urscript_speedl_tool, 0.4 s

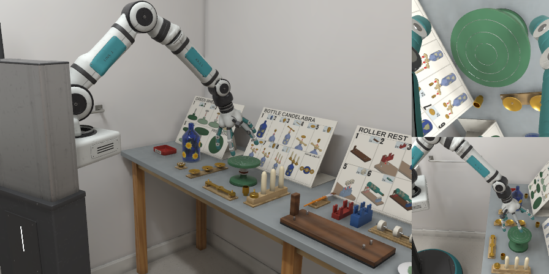R 139 418 1541, 34 92 20, -75 13 65, 158, tips 0 -88 147, 84 -27 147, 52 71 147, -52 72 147, -84 -27 147. Camera 601, 0 25 97, 100 -1 0

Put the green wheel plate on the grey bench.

speedl(in_tool([0.007, -0.019, 0.093, -0.19, 0.56, 0.00]), a=5)
rq_move(14)
set_thumb([0.000, 0.017, 0.005])
set_index([-0.023, 0.007, 0.006])
set_middle([-0.014, -0.022, 0.008])
set_ring([0.014, -0.022, 0.008])
set_little([0.023, 0.007, 0.006])
